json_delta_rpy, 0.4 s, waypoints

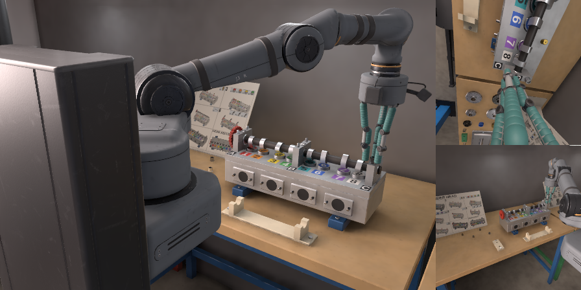R 611 -204 1011, 0 0 -100, 54 84 0, 18. Base. Camera -321 -418 1359, 76 56 -34, 59 -81 0

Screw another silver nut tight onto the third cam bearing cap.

{"arm": {"position": {"x": -0.4, "y": -0.8, "z": -0.1}, "rotation": {"roll": -0.1, "pitch": 0.0, "yaw": 35.1}, "grip": 0.15}, "base": {"forward": 0.0, "left": -0.1, "turn_left": 0.0}}
